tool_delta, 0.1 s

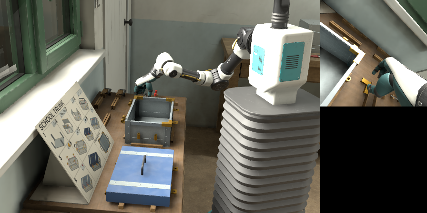R -58 674 1727, 0 100 0, -100 0 9, 19, tips 15 23 124, 15 71 126, 6 43 74, -10 40 66, -22 39 60. Base. Camera 765, 2 38 92, 100 -4 0

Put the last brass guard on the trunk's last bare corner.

R500501523500500501501t500500500i500500500m500500500r500500499l500500500 B500500500
